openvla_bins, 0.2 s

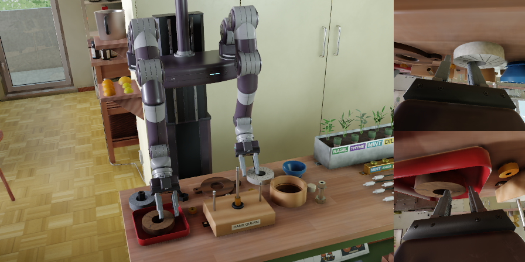R -93 277 1271, 18 93 -32, 96 -10 25, 41. L 212 164 1507, 11 94 -31, 99 -11 1, 41. Base. Camera 807, -5 -91 -41

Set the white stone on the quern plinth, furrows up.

129 128 128 128 128 128 110 128 128 128 128 128 128 111 128 128 128
